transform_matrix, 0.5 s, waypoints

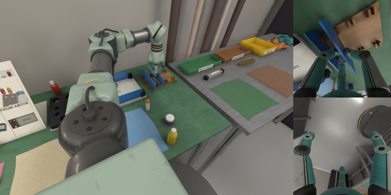R 265 -536 251, 0 0 -100, 0 100 0, 142, tips 0 -82 147, 71 41 147, -71 41 147. L 421 638 60, 0 1 -100, 100 2 0, 0, tips 0 12 146, 5 -3 146, -4 -3 146. Base. Head 62 45. Camera 64 74 526, 33 62 -71, 88 -47 0
right matrix: -1.000 0.000 -0.002 0.265 0.000 1.000 -0.001 -0.536 0.002 -0.001 -1.000 0.251; gripper: 0.142; thumb: 0.000 -0.082 0.147; index: 0.071 0.041 0.147; middle: -0.071 0.041 0.147
left matrix: -0.021 1.000 0.000 0.421 1.000 0.021 0.005 0.638 0.005 0.000 -1.000 0.060; gripper: 0.000; thumb: 0.000 0.012 0.146; index: 0.005 -0.003 0.146; middle: -0.004 -0.003 0.146
base: 0.000 0.000 0.000
head: 1.081 0.784

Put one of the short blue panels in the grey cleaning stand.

right matrix: -1.000 0.000 -0.002 0.265 0.000 1.000 -0.001 -0.536 0.002 -0.001 -1.000 0.250
left matrix: -0.022 1.000 -0.001 0.394 1.000 0.022 0.005 0.639 0.005 0.000 -1.000 0.115; gripper: 0.039; thumb: 0.000 -0.016 0.127; index: -0.027 0.015 0.114; middle: 0.030 0.018 0.111
